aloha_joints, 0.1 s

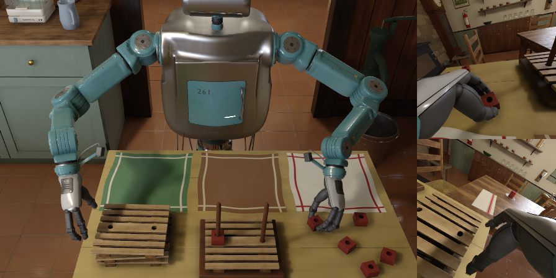R joints 62 52 -38 84 62 -66 27, 633 -351 888, 1 25 -97, 100 -7 -1, 92, tips 15 -8 124, 21 97 127, 4 101 125. L joints 52 63 -56 107 38 -46 85, 577 287 820, 20 -46 -86, -92 -40 0, 30, tips 15 -24 124, 21 -69 125, 4 -69 125. Torso joints 227. Base. Camera 1398 -28 1779, -78 0 -62, 0 100 0
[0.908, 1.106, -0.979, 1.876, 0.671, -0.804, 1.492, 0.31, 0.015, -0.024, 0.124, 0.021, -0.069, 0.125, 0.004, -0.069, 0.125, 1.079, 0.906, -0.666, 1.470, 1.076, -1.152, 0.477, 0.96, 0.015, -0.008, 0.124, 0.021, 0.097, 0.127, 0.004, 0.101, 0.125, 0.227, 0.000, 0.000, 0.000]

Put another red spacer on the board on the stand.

[0.932, 1.120, -0.967, 1.901, 0.705, -0.835, 1.481, 0.16, 0.016, -0.031, 0.123, 0.021, -0.064, 0.124, 0.004, -0.067, 0.124, 1.079, 0.907, -0.665, 1.471, 1.077, -1.152, 0.477, 0.96, 0.015, -0.008, 0.124, 0.021, 0.100, 0.125, 0.004, 0.102, 0.125, 0.227, 0.000, 0.000, 0.000]
